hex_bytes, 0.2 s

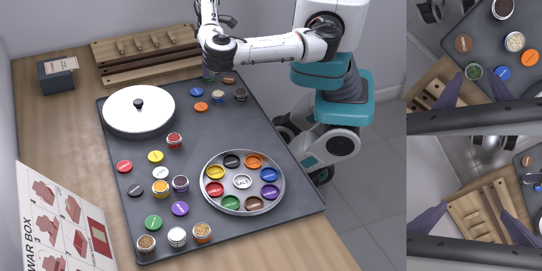R -31 730 1541, 0 100 0, -25 0 -97, 128. L 8 918 1297, 0 100 0, -24 0 -97, 58. Base. Camera 983, -1 69 72, 100 1 0

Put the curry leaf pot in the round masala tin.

8008008008008008000008017FF8778008008008CD800800800
